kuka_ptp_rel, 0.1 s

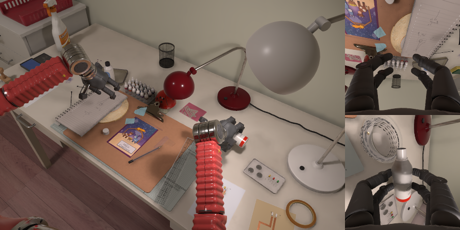R joints 27 30 -12 92 4 -72 44, 655 -445 79, 65 -35 -68, 57 -37 74, 35, tips 18 -26 146, 18 25 146, -18 25 146, -18 -26 146. L joints 65 11 -53 73 -144 85 124, 695 53 146, 44 -8 -89, 18 98 0, 42, tips 18 29 146, 18 -29 147, -18 -29 146, -18 29 147. Torso joints 417. Camera -9 -373 838, 67 16 -72, 24 -97 2

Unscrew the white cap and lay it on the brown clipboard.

R: PTP_REL {A1 0.58, A2 -0.31, A3 -0.98, A4 -0.69, A5 -1.36, A6 -0.71, A7 -0.32}
R: GRIP(20.0)
L: PTP_REL {A1 -0.10, A2 0.35, A3 0.29, A4 -0.40, A5 -0.88, A6 -2.54, A7 -0.23}
L: GRIP(44.0)
L: SET_thumb({thumb_x 0.0, thumb_y 1.0, thumb_z 0.0})
L: SET_index({index_x 0.0, index_y -0.9, index_z 0.0})
